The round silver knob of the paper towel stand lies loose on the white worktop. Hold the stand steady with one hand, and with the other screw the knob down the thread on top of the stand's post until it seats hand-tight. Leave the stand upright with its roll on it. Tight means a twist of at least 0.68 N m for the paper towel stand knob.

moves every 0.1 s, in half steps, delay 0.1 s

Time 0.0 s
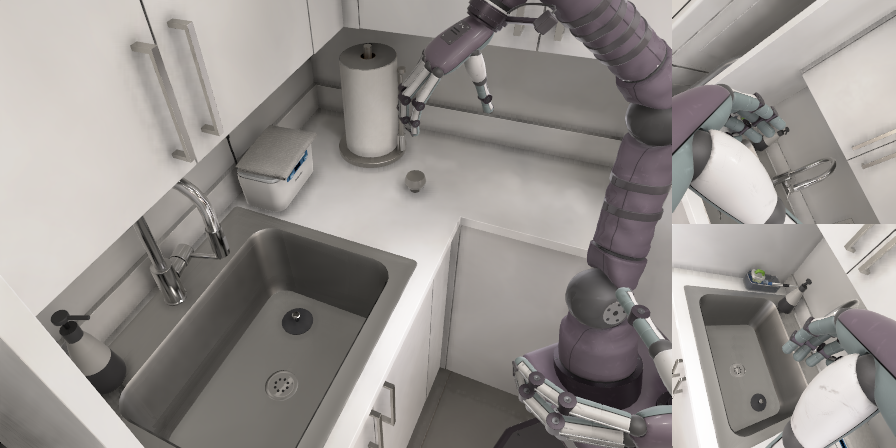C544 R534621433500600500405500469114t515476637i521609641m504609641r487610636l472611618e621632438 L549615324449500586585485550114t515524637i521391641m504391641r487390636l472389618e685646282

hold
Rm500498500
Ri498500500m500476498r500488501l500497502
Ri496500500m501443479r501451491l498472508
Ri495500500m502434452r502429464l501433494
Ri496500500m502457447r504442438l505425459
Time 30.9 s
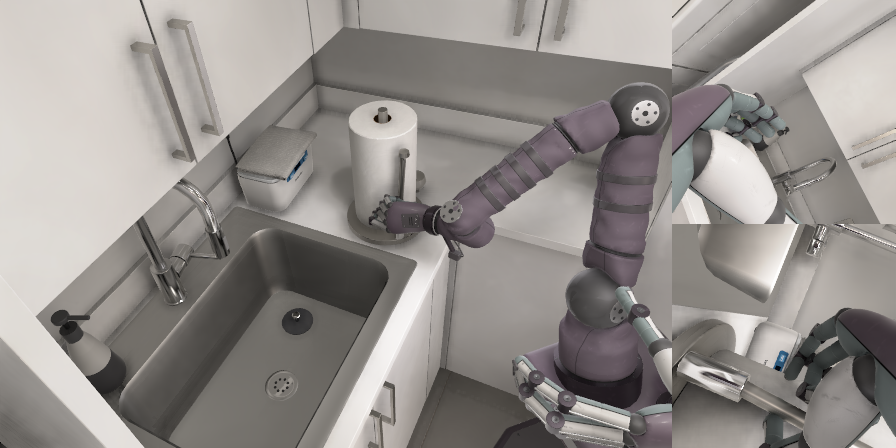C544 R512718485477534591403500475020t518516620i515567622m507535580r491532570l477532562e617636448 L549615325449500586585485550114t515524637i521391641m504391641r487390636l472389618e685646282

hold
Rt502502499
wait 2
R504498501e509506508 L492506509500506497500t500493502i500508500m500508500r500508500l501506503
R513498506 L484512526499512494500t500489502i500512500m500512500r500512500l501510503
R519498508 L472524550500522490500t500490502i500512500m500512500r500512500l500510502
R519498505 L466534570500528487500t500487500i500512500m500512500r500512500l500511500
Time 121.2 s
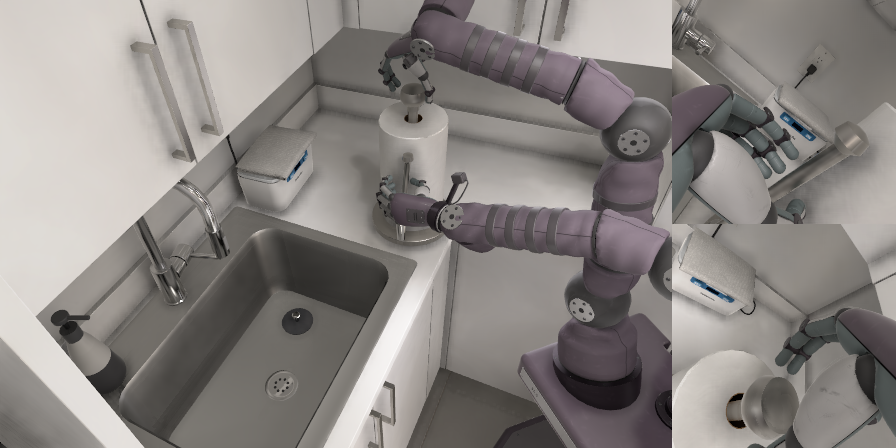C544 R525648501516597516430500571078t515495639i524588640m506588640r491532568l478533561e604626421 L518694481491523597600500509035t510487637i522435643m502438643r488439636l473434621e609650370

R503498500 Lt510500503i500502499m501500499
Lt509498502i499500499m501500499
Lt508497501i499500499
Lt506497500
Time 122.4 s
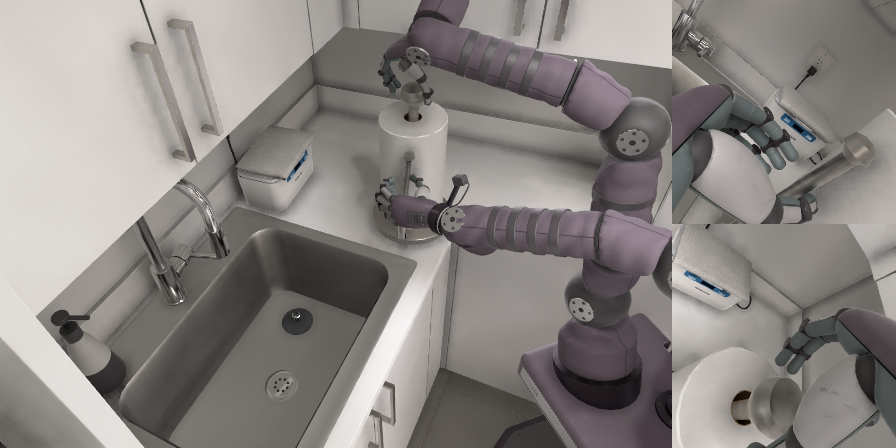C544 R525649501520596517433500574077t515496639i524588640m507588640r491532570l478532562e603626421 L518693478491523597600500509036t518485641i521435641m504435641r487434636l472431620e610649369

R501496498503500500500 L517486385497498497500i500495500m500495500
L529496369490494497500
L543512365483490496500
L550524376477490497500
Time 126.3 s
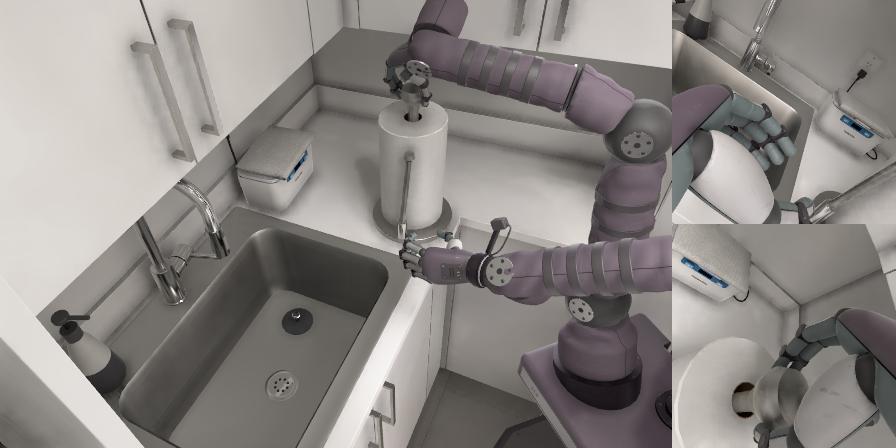C544 R526652502523595521433500574048t515513639i524574640m507577640r491532568l478532561e605626419 L528698440484540591599500517042t515487640i521430641m504430641r487429636l472427620e626632349

Rt502528494i499485496m500486496r500501496l500501497
R503490497m500486496r500501496l500501497
R501484498i498485497r500501497l500501497
R500478497t501527494r500501497l500501497
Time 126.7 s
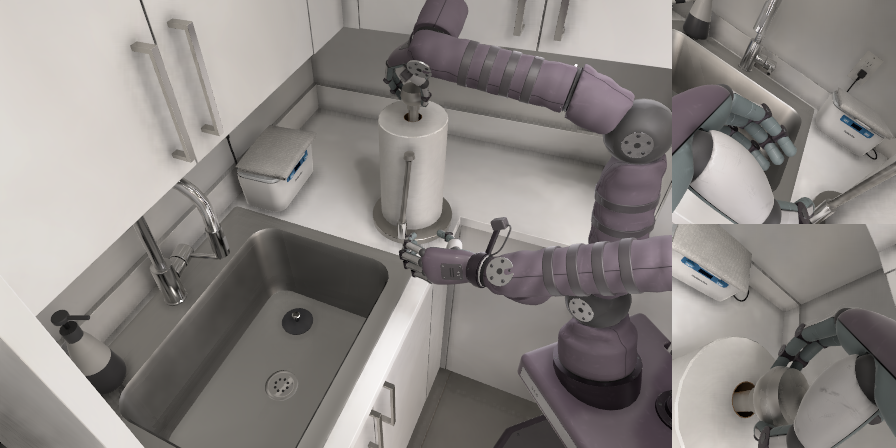C544 R527652502523595521433500574046t516514639i524574640m506576640r491533563l478533557e605626419 L528698440484540591599500517042t515487640i521430641m504430641r487429636l472427620e626632349

R500472497
R501464496r500501497l500501497 L503498497
R504460495
Ri498484496r500501498l499501498
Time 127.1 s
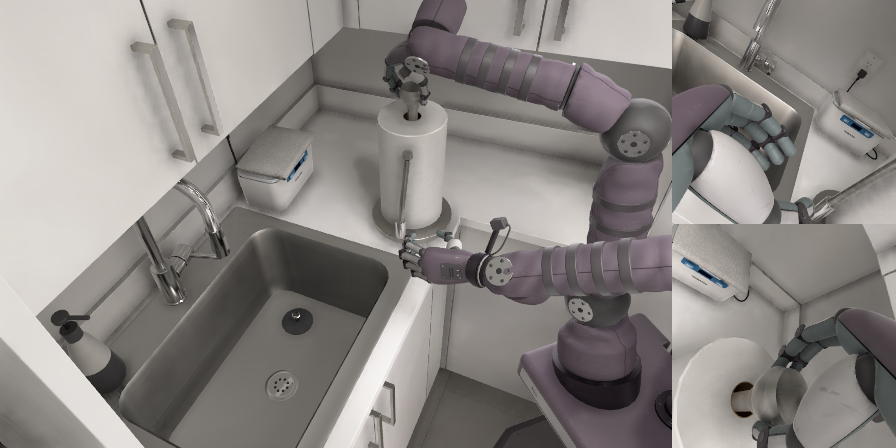C544 R526651502523595520433501574047t517513640i524574641m506576641r491535560l478534554e604626420 L528698440484540590599500517042t515487640i521430641m504430641r487429636l472427620e626632349

R502462494
Rr500502499l499501499
hold
hold
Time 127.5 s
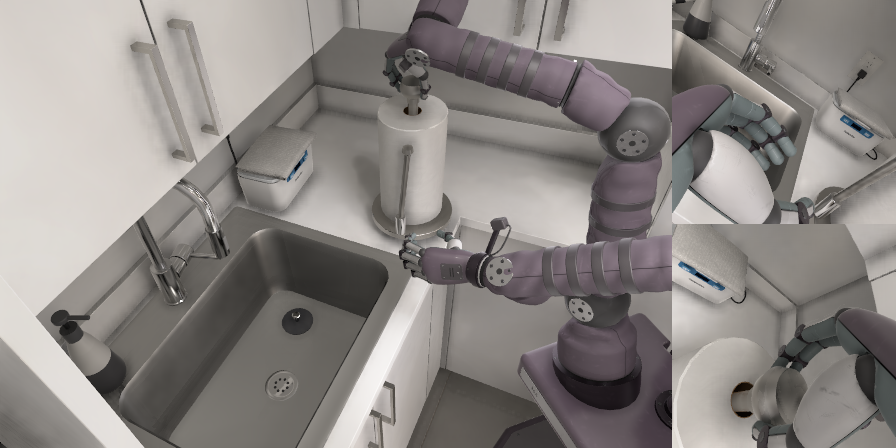C544 R526647502523595521433500574047t517513640i524574641m506576641r491536558l477535552e603626421 L528698440484540591599500517042t515487640i521430641m504430641r487429636l472427620e626632349

hold
hold
hold
R504486495
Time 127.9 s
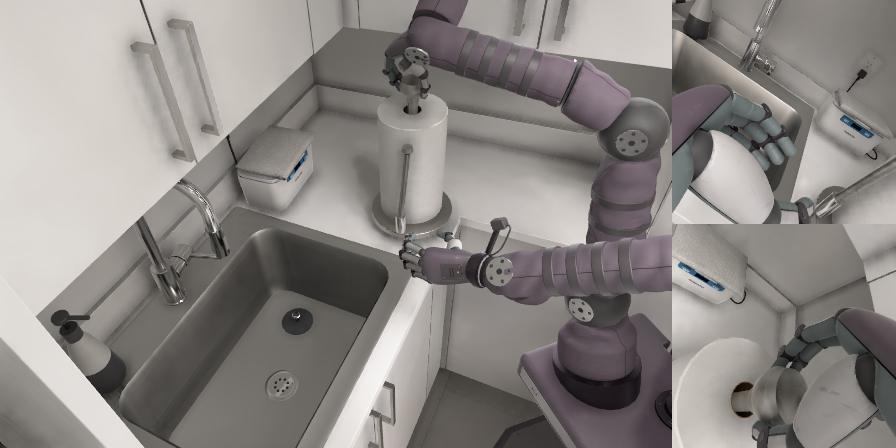C544 R526647502523595521433500574047t517513640i524574641m506576641r491537558l477535552e603626421 L528698440484540591599500517042t515487640i521430641m504430641r487429636l472427620e626632349

hold
hold
hold
hold
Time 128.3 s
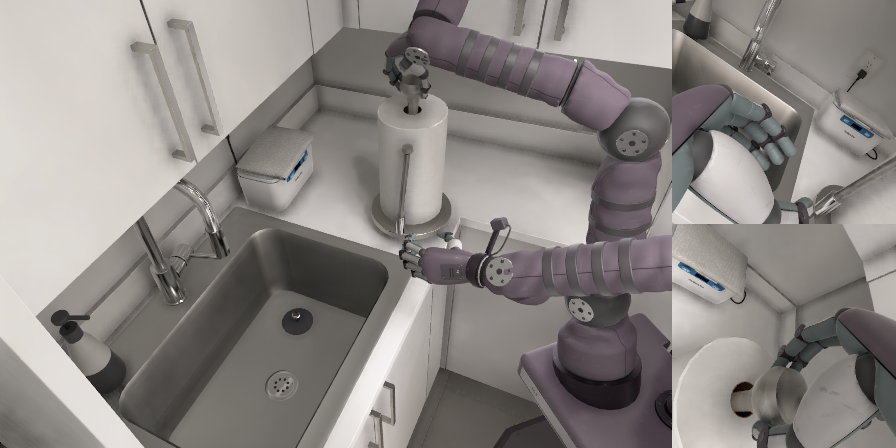C544 R526647502523595521433500574047t517513640i524574641m506576641r491537558l477535552e603626421 L528698440484540591599500517042t515487640i521430641m504430641r487429636l472427620e626632349

R501488496502494501500
R498488493502484501500
R495488491502474501500
R492488488502464501500
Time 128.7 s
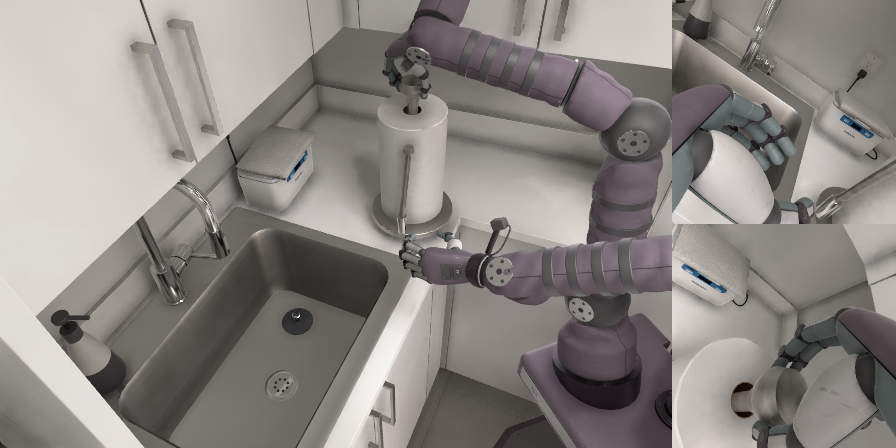C544 R526647501522595522430500571047t517513640i524574641m506576641r491537558l477535552e604626421 L528698440484540591599500517042t515487640i521430641m504430641r487429636l472427620e626632349

R492486488502458501500
R489486488502452501500
R487486487500450500500
R487486487500448500500
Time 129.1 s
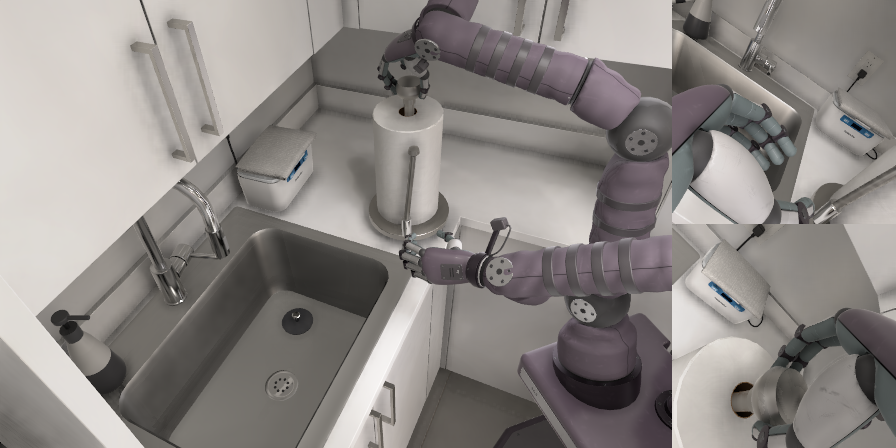C544 R524647500517595526416500554047t517513640i524574641m506576641r491537558l477535552e607626421 L528698440484540591599500517042t515487640i521430641m504430641r487429636l472427620e626632349

R487486487500448500500
R487486487500448503500
R487486487500448503500
R488486490500450503500
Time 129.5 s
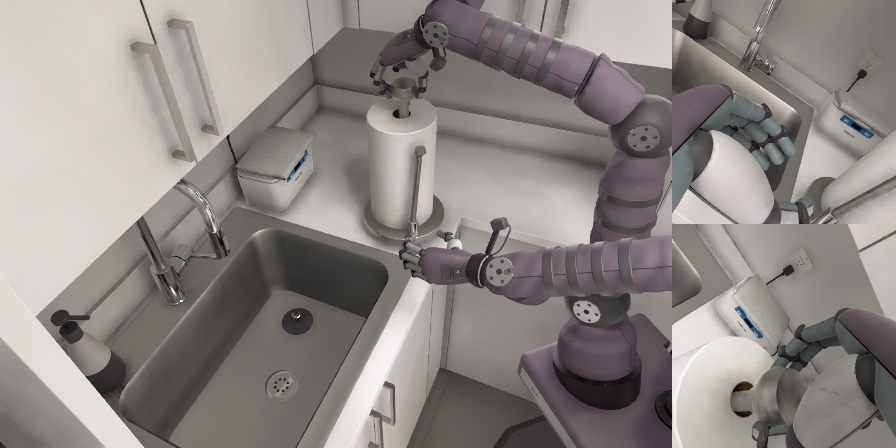C544 R521647499509595530404500528047t517513640i524574641m506576641r491537558l477535552e608626423 L528698440484540591599500517042t515487640i521430641m504430641r487429636l472427620e626632349

R489488488500450500500
R489488488502454501500
R490486490502460501500
R495486491502470501500
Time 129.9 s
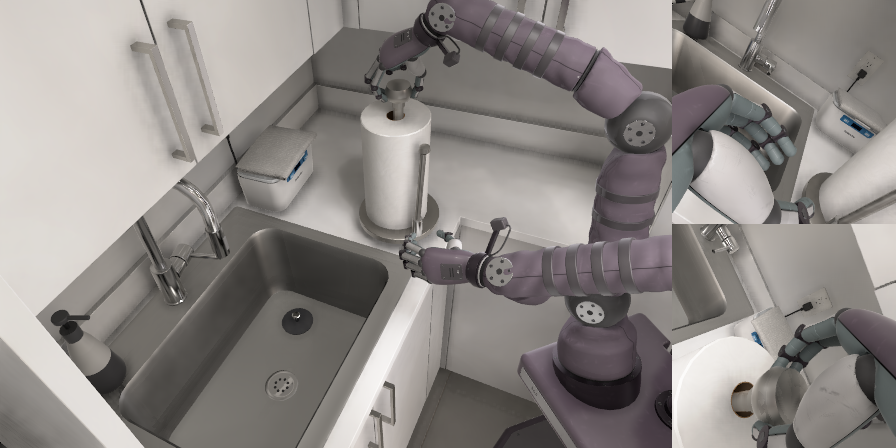C544 R518647498501595531400500502047t517513640i524574641m506576641r491537558l477535552e608627427 L528698440484540590599500517042t515487640i521430641m504430641r487429636l472427620e626632349

R498494493500480500500
R499504494
R504510495
R504510495
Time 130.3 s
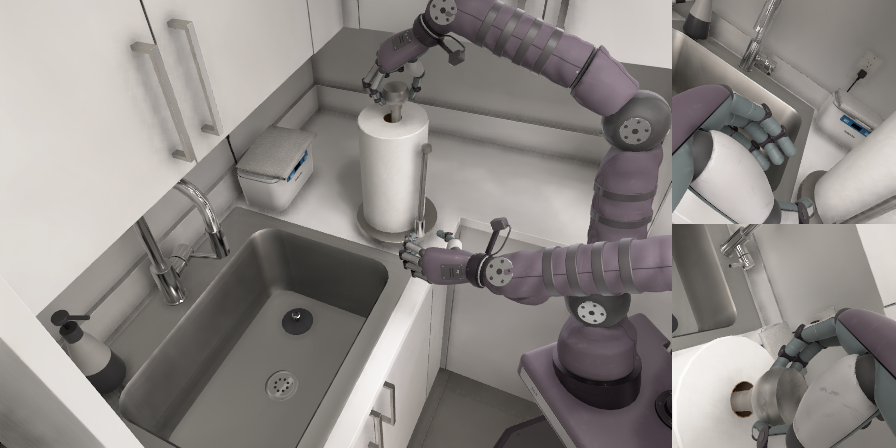C544 R517649498498595531400500491047t517513640i524574641m506576641r491537558l477535552e608628429 L528698440484540591599500517042t515487640i521430641m504430641r487429636l472427620e626632349

R504506495
R504512498t500521496i498488497m500489497
R504508498t500507499i499496499m500496499
Rt500499500i500501500m500501500
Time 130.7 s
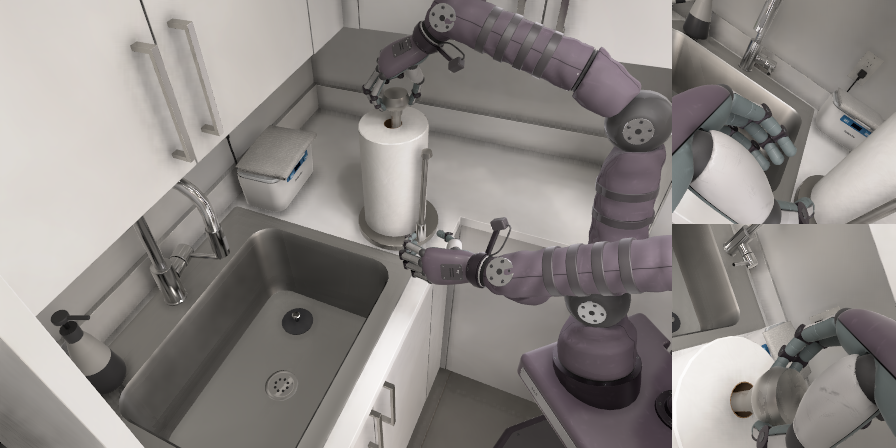C544 R517652498497595531400500491047t517513640i524574641m507576641r491537558l477535552e609627428 L528698440484540591599500517042t515487640i521430641m504430641r487429636l472427620e626632349

Rt500497500i500503500m500504500
Rt500496500i500505500m500505500
Rt498486499i500514499m500514499r500498505l501498505
Rt498485500i499511500m499509500r500496508
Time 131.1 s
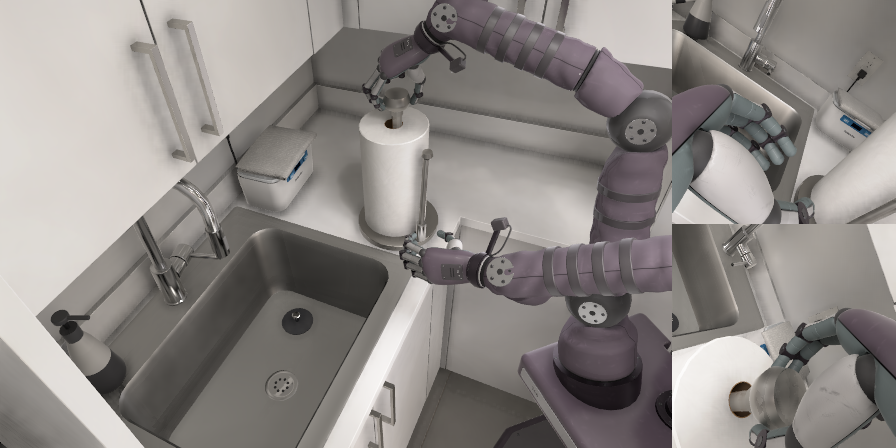C544 R517652498497595532400500491056t518508640i524579641m507581641r491537558l477535552e609627428 L528698440484540591599500517042t515487640i521430641m504430641r487429636l472427620e626632349

Rt498491500i499506500m499503500r500496508l501498506
Rr500498506l500499506
Ri500499500r500499504l500499505
Ri500499500r500500503l500499503
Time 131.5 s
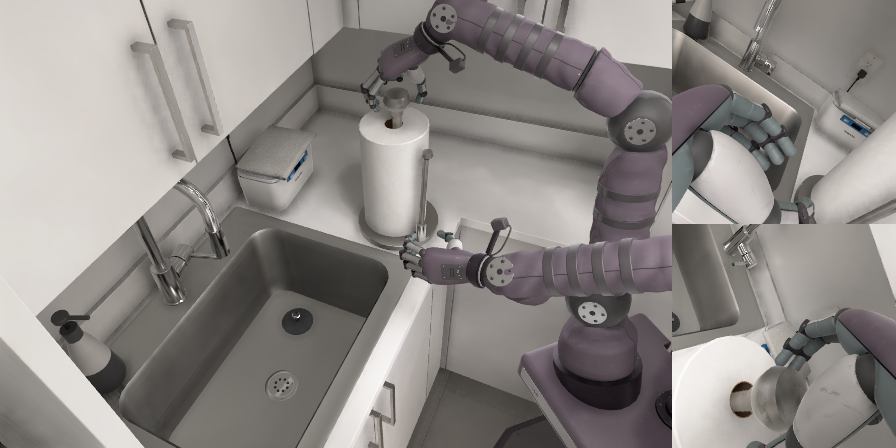C544 R517652498497595531400500491076t515497640i524588641m506587641r491532568l478532560e609627428 L528698440484540591599500517042t515487640i521430641m504430641r487429636l472427620e626632349

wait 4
R500498497
hold
hold
Ri500501500
Rt500495500i500506500m500504500r500499506l500499502
Rt500488500i499514500m499511500r499504531l500495518
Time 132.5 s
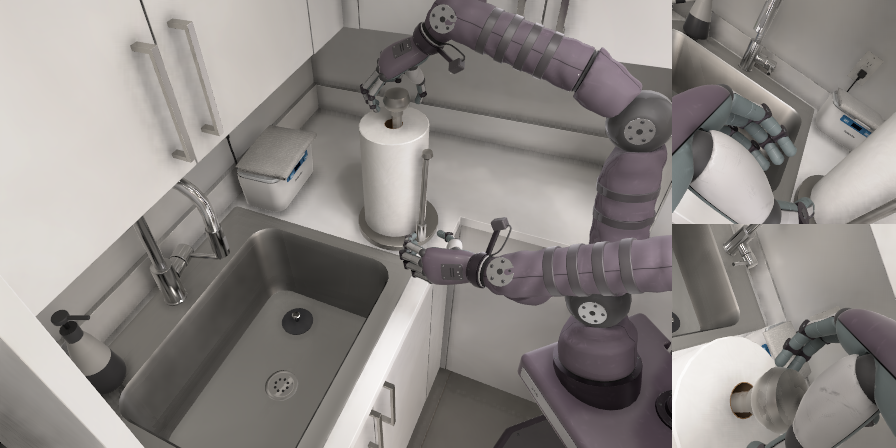C544 R517652498497595531400500491076t515496640i524588641m506587641r491532570l478532562e609627428 L528698440484540591599500517042t515487640i521430641m504430641r487429636l472427620e626632349

Rt500484499i498518500m499518500r497529556l495511549
Rt500485498i498515500m498518500r496569556l491551559
Rt500491497r498570532l493576536
Rm499505499r497561515l498560507
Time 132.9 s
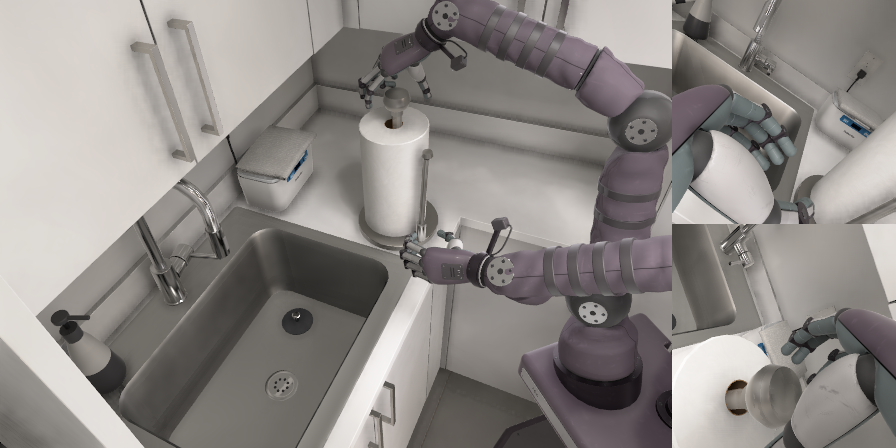C544 R518650499496594533400499492114t515478638i522608641m504607641r488562628l470561624e609627428 L528698440484539591599500517042t515487640i521430641m504430641r487429636l472427620e626632349

Rt500499500r500527499l502531492
Rl502513494
Rr501500500
hold
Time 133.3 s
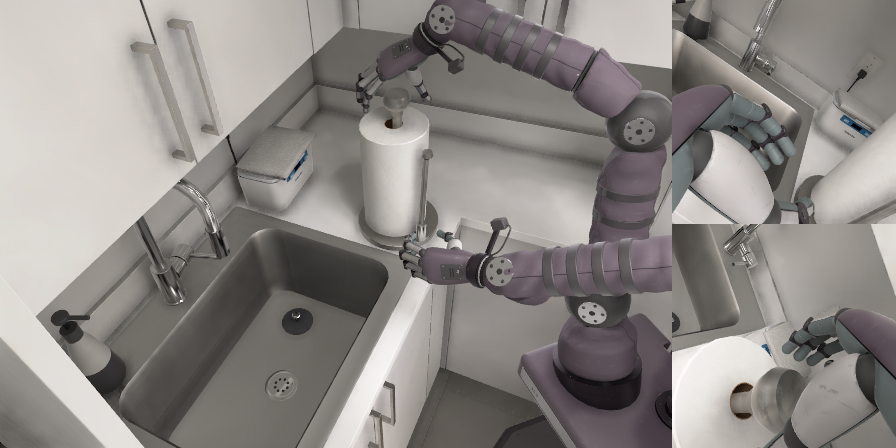C544 R517652498497595531400500491114t515476637i521609641m504610640r487611636l472609620e609628428 L528698440484540591599500517042t515487640i521430641m504430641r487429636l472427620e626632349

R501498498503502500500t500515502i500489499m500488500r500487500l501489502 L501498498
R501500496508506499500l501489502
R501500493518512500500t500514501i500489499m500488500r500488500l500488501
R500502490528520500500t500503502i500500501m500500501r500495500l500498500
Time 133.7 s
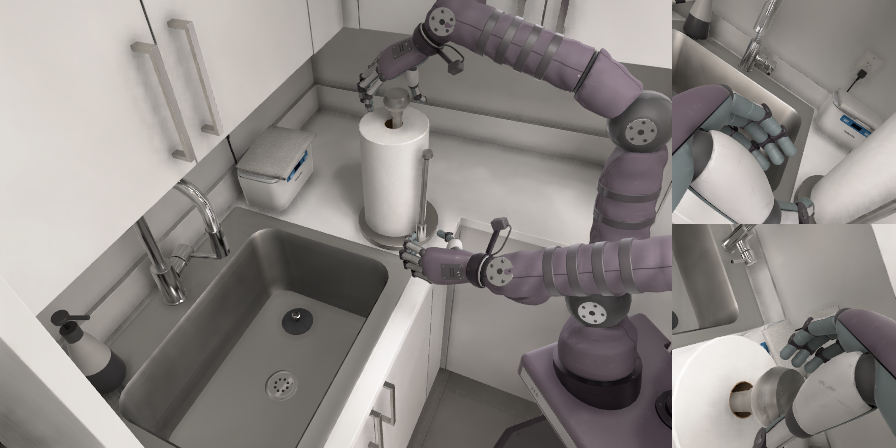C544 R517653498498594533400501493095t515488639i521598640m504599640r487599636l473600621e609627428 L528698440484540590599500517042t515487640i521430641m504430641r487429636l472427620e626632349

R499502489537524496500t500506503i499495501m500498500r500496500l500498500e520490444
R499504489541526494500t500500499i500495500m500495500r500496500l500498500
R496504489543526491500t500500497i500497499m500495499r500497500l500497500
R496504489542526490500t500497498i500498500m500496500
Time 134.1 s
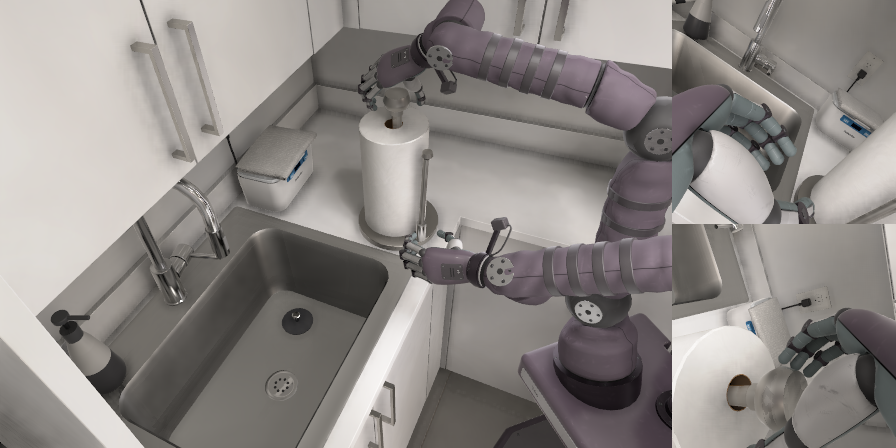C544 R517653498505587550400503506085t515493641i521593641m504594640r487593636l472596621e613626421 L528698440484540591599500517042t515487640i521430641m504430641r487429636l472427620e626632349

R493506489541526487500t500501500i500497500
R495506491541526487500t500513502i500490500m500495500
R495506491541526484500t500504500i500498500m500499500
R495506491541526484500t500497499i500503500m500501500
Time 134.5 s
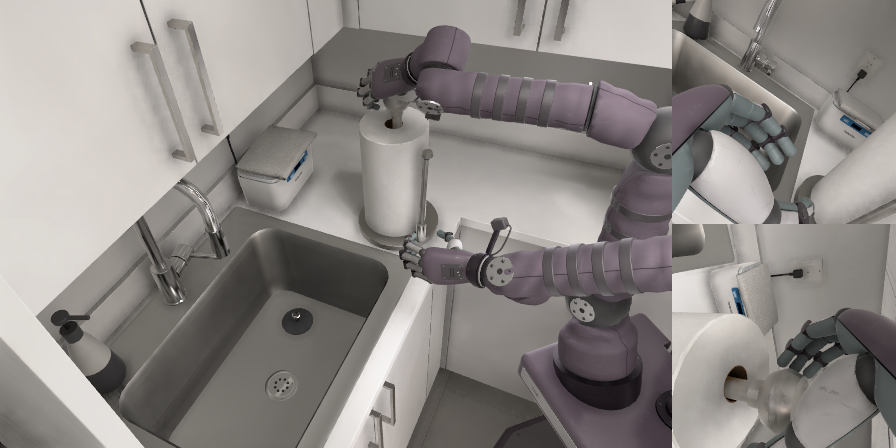C544 R517653498519573566402506521074t515499641i521586641m504589640r487592636l472595621e611625412 L528698440484540590599500517042t515487640i521430641m504430641r487429636l472427620e626632349

R494506492542524483500
R495508493542524483500
R495508493542524483500
R497508495542524483500
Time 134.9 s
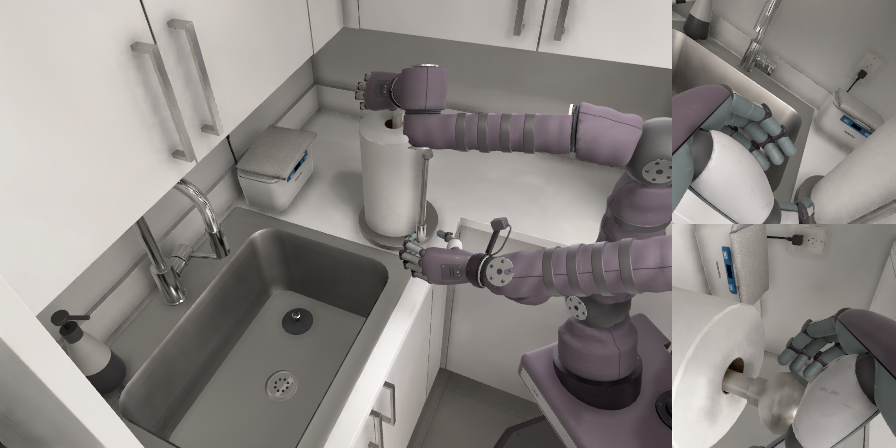C544 R517654497535554576407509536083t515493640i521591641m504591640r487592636l472595621e606625405 L528698440484540590599500517042t515487640i521430641m504430641r487429636l472427620e626632349

R497510495542522483500e449506471
R497510497542522483500e446506474
R497510497542520483500t500504500i500495500m500495500r500495500l500495500
R497510497542520483500
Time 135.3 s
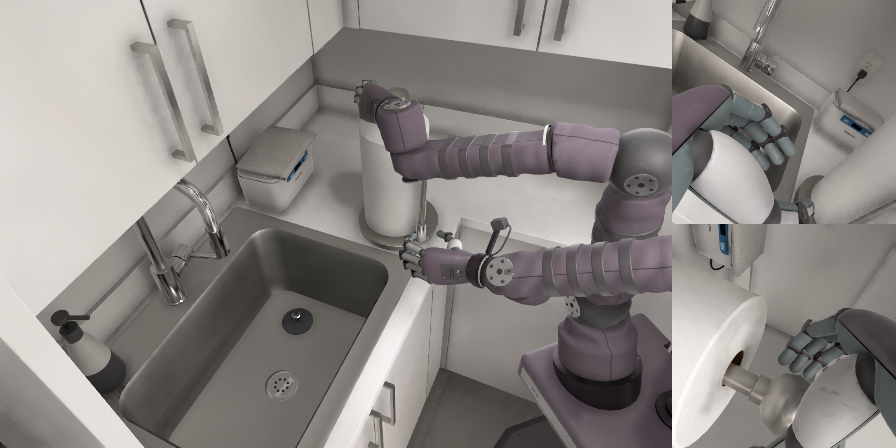C544 R517654497549533581413507549083t515493640i521591641m504591640r487592636l472595621e598625400 L528698439484540590599500517042t515487640i521430641m504430641r487429636l472427620e626632349

R497508497541518482500t500504500i500495500m500495500r500495500l500495500
R498508496538516485500t500504500i500496500m500496500r500495500l500496500
R500506497533512488500t500504500i500495500m500495500r500495500l500495500
R501504498526510490500t500504500i500495500m500495500r500495500l500495500
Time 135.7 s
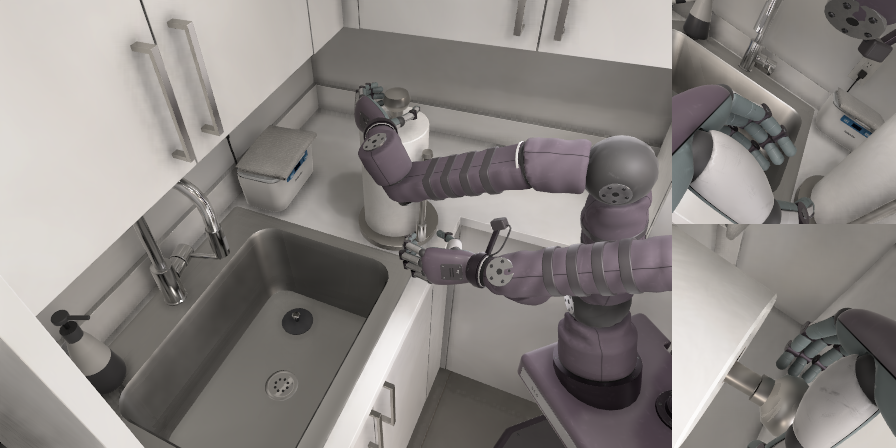C544 R517654497559510580419503559071t515498640i521584641m504585640r488585636l473588621e590627398 L528698440484540590599500517042t515487640i521430641m504430641r487429636l472427620e626632349

R501502498519506492500t500504500i500496500m500496500r500496500l500496500
Rr500498500
Rt500499500m500499500
Rt500505500i500496500m500498500r500494500l500494500
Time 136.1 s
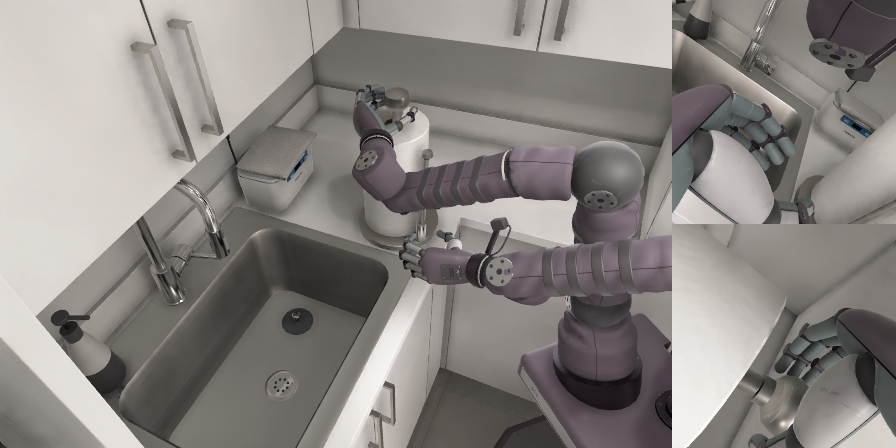C544 R517655497562499579421500562062t515503640i521580641m504580640r488580636l473583621e585628397 L528698440484540590599500517042t515487640i521430641m504430641r487429636l472427620e626632349

Rt500513500i500492499m500496499
Rt501523498i500488497m500493498r500496500l500496500
Rt501525497i499488497m500492498r500496499
Rm500492498r500495499
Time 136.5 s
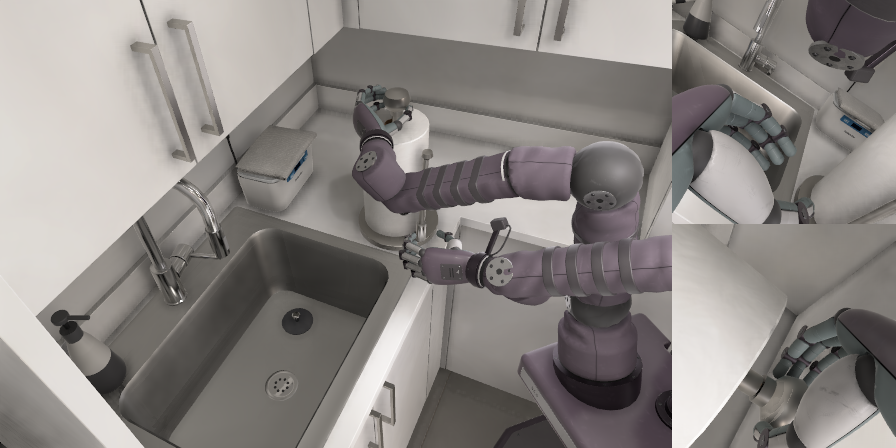C544 R517655497562499579421500562046t516514640i521571639m504579640r487576636l473577621e584628397 L528698440484540591599500517042t515487640i521430641m504430641r487429636l472427620e626632349

R504494498t501522495i499488498m500487498l500495500
R503490500t501523495m500486498l500494500
R503482500t501525494i499486497m500484497r501495499l500493500
R504474498t501526494i499486497l500495500
R504466498t500527494i499487497
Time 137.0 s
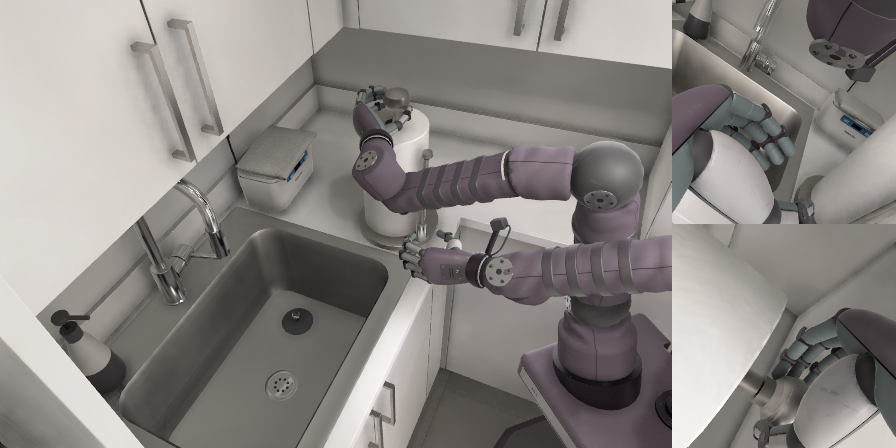C544 R516655497562500579421501562044t516514640i521569639m504577641r487574636l473571621e585628398 L528698440484540591599500517042t515487640i521430641m504430641r487429636l472427620e626632349

R504458495m500486497
R504460495
R504464495
Rt497527494i498486496r500497500
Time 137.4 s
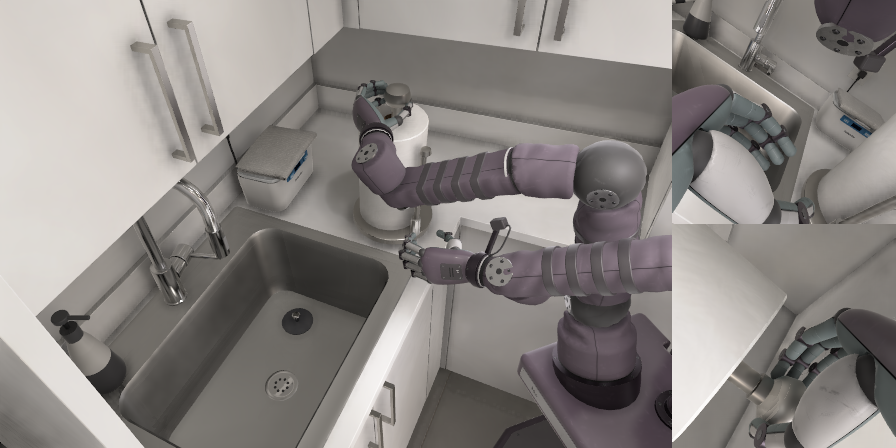C544 R517651497562500579421501562044t521514640i522569640m504576641r488572635l473569621e586628397 L528698440484540591599500517042t515487640i521430641m504430641r487429636l472427620e626632349

hold
hold
hold
hold
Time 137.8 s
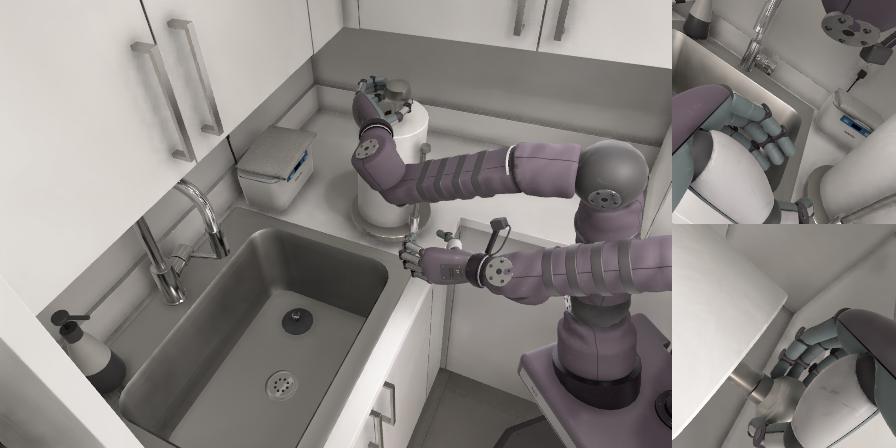C544 R517649497562500579421501562044t521514640i522569640m504576641r488572636l473569621e586628397 L528698440484540591599500517042t515487640i521430641m504430641r487429636l472427620e626632349

R504490498503502503500
hold
R504490498505500504500
Rr500496499
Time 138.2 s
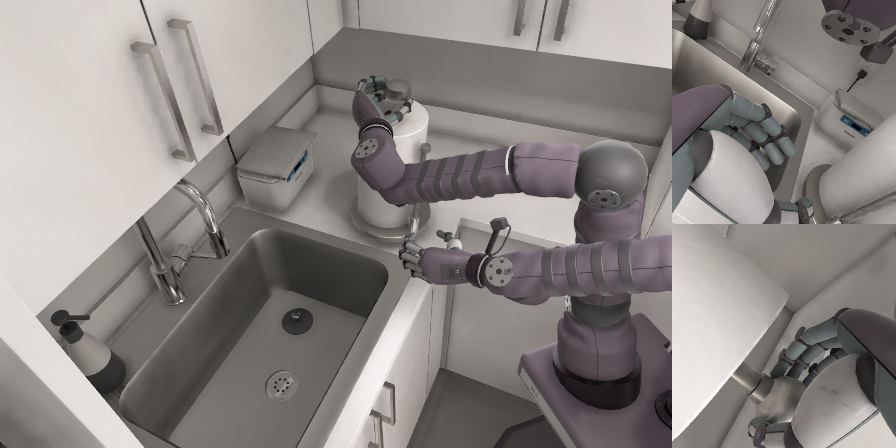C544 R517649497562499578422501562044t521514640i522569640m504576641r488572636l473569621e586628397 L528698440484540591599500517042t515487640i521430641m504430641r487429636l472427620e626632349

hold
hold
hold
hold
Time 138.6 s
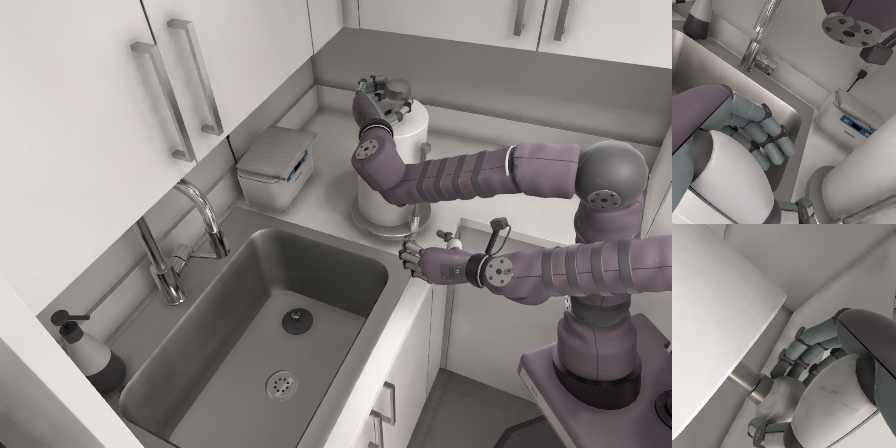C544 R517649497562499579421500562044t521514640i522569640m504576641r487571636l473569621e586628397 L528698440484540591599500517042t515487640i521430641m504430641r487429636l472427620e626632349

hold
hold
hold
hold
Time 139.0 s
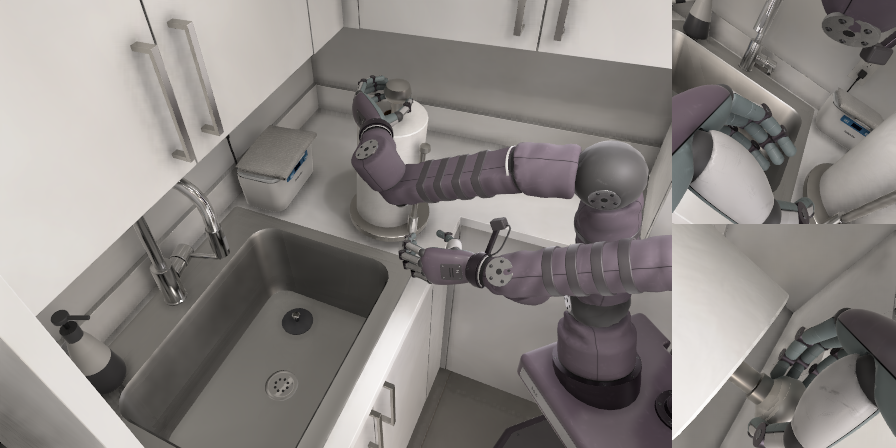C544 R517649497562499579421500562044t521514640i522569640m504576641r487571636l473569621e586628397 L528698440484540591599500517042t515487640i521430641m504430641r487429636l472427620e626632349

R504492498
hold
hold
hold
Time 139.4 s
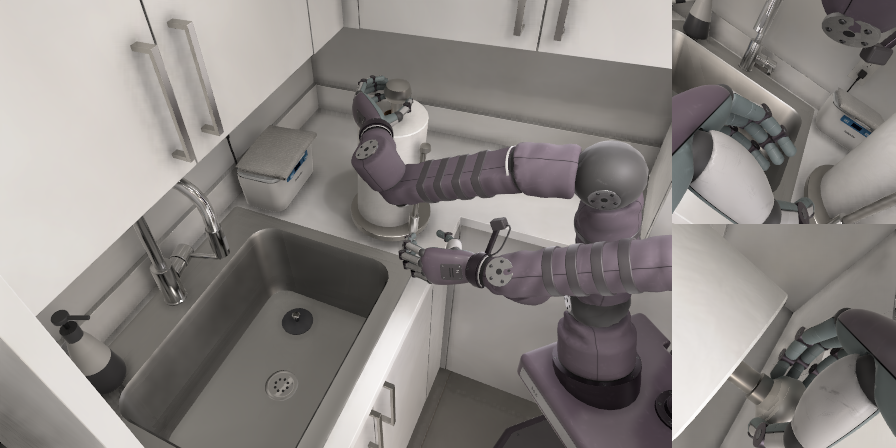C544 R517649497562499579421500562044t521514640i522569640m504576641r487571636l473569621e586628397 L528698440484540591599500517042t515487640i521430641m504430641r487429636l472427620e626632349

hold
hold
hold
hold
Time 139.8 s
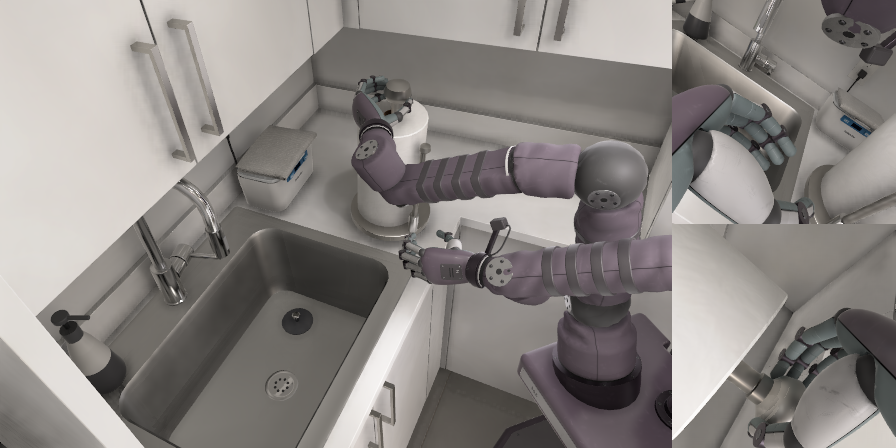C544 R517649497562499579421500562044t521514640i522569640m504576641r487571636l473569621e586628397 L528698440484540591599500517042t515487640i521430641m504430641r487429636l472427620e626632349

hold
hold
hold
hold
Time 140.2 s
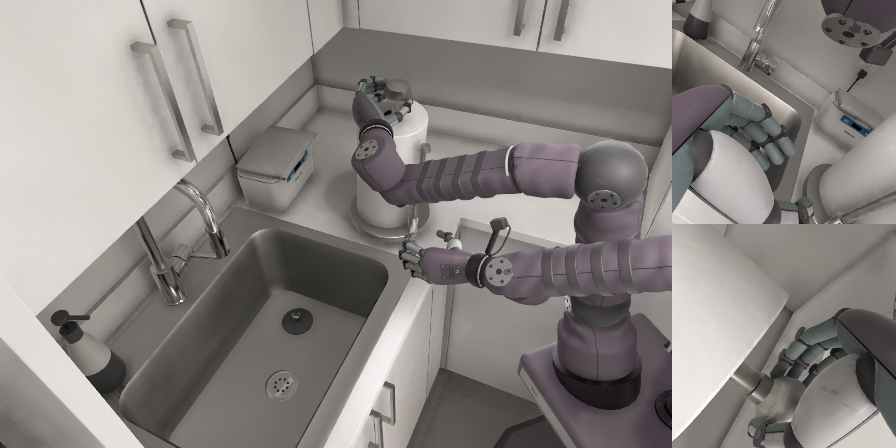C544 R517649497562499579421500562044t521514640i522569640m504576641r487571636l473569621e586628397 L528698440484540591599500517042t515487640i521430641m504430641r487429636l472427620e626632349

hold
hold
hold
R504490501
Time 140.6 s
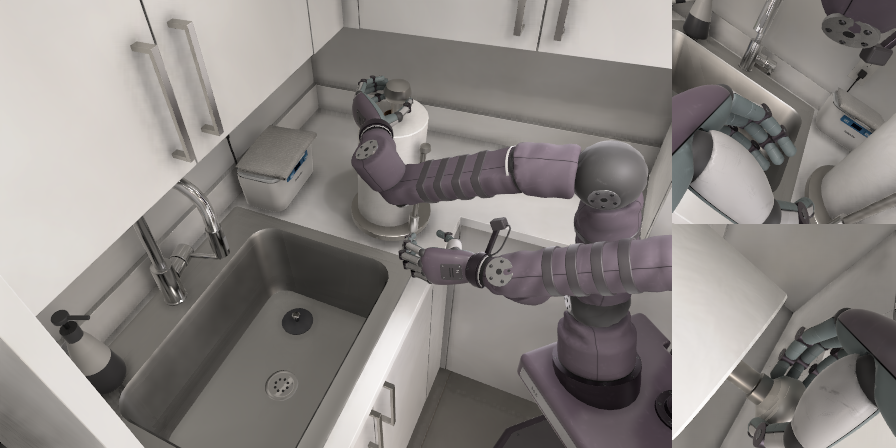C544 R517649497562499579421500562044t521514640i522569640m504576641r487571636l473569621e586628397 L528698440484540591599500517042t515487640i521430641m504430641r487429636l472427620e626632349

R505490507503498503500
R508490519503494503500
R510490529503490503500
R511490543503484503500
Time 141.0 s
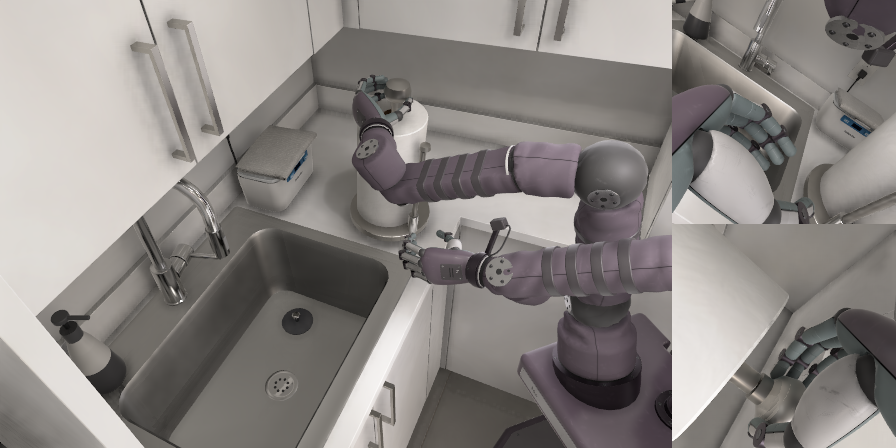C544 R517649498561499579421500561044t521514640i522569640m504576641r487571636l473569621e586628397 L528698440484540591599500517042t515487640i521430641m504430641r487429636l472427620e626632349

R513490554503482503500
R512490567503480503500e514496514
R512492577503478503500e512496520
R510490586503476503500e509496530
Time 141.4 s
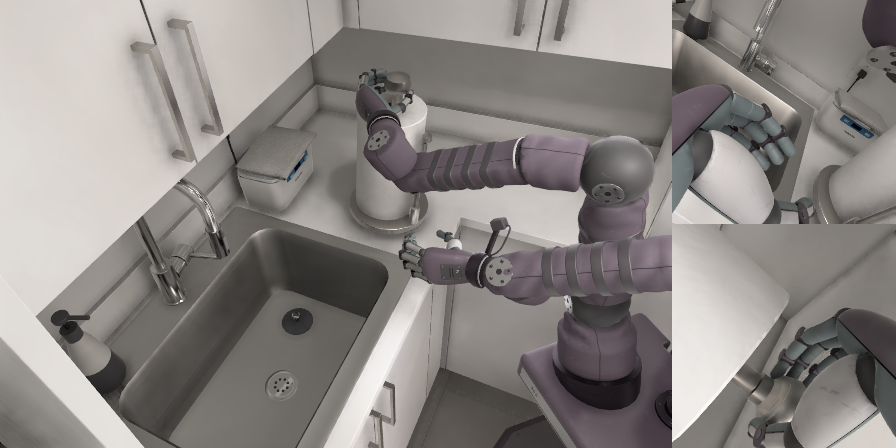C544 R518649506554499584416500554044t521514640i522569640m504576641r487571636l473569621e589627399 L528698440485540591599500517042t515487640i521430641m504430641r487429636l472427620e626632349

R507488593503476503500e509496543
R506488598502478501500e507498558
R503490601502480501500e506500569
R500490601503482503500e505502576
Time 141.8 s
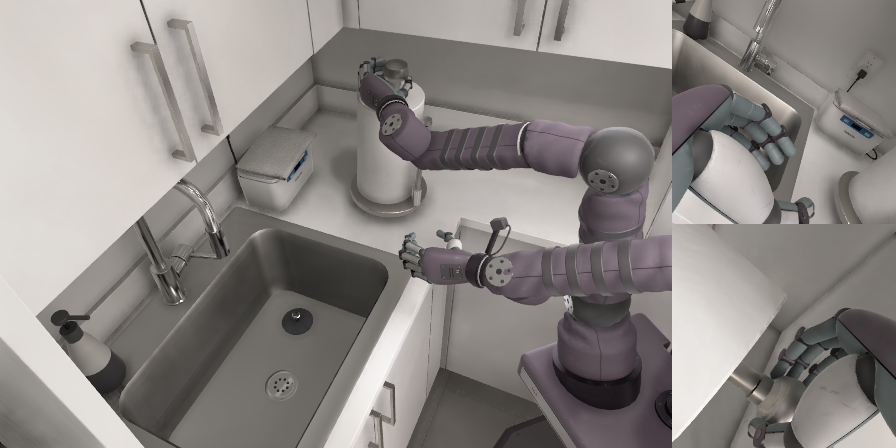C544 R518649521543499590410500543044t521514640i522569640m504576641r487571636l473568621e590626404 L528698440484540591599500517042t515487640i521430641m504430641r487429636l472427620e626632349

R499490602503482503500
R499488602503484503500
R496486603503486503500
R493486603503488503500
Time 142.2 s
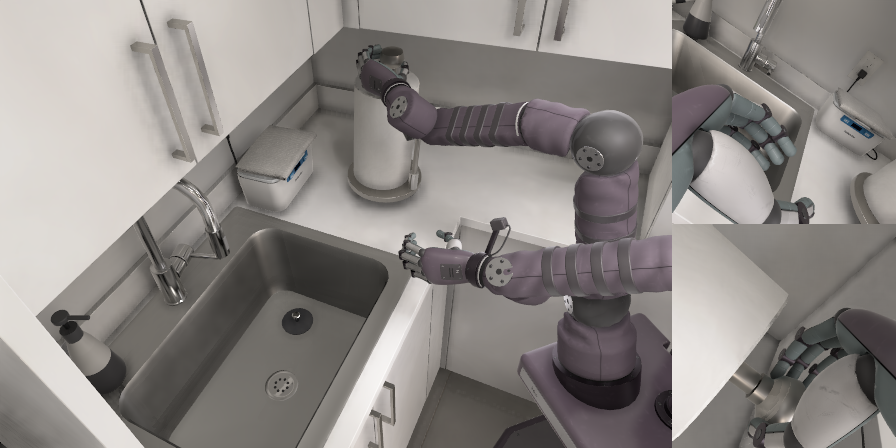C544 R517649537535499594406500535044t521514640i522569640m504576641r487571636l473568621e591627416 L528698440484540591599500517042t515487640i521430641m504430641r487429636l472427620e626632349

R489486602503488503500
R489486602502490504500
R487486601502492504500
R488484596503492503500
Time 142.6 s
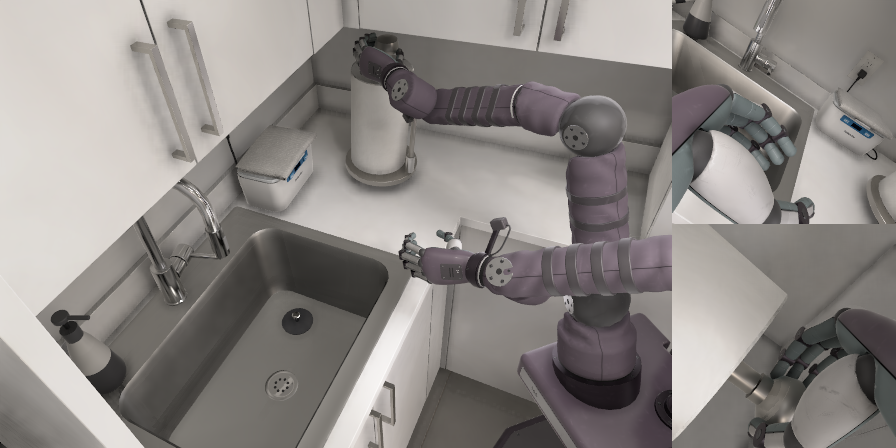C544 R515649554529499596404501529044t521514640i522569640m504576641r487571635l473568621e592630431 L528698440484540590599500517042t515487640i521430641m504430641r487429636l472427620e626632348

R488484591
R488484581
R489484571
R490484559
